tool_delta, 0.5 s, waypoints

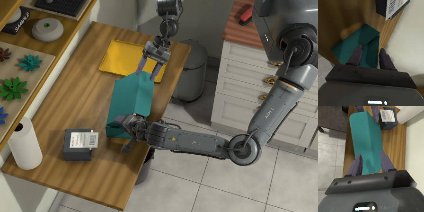R -36 1422 1254, -44 77 -46, -88 -47 7, 51. L -120 1519 1083, -49 63 60, -60 -74 30, 50. Base. Camera 1620, 1 79 61, 100 -1 0

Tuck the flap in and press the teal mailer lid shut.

R594503547505499506500 L499492504501501499501 B500500500
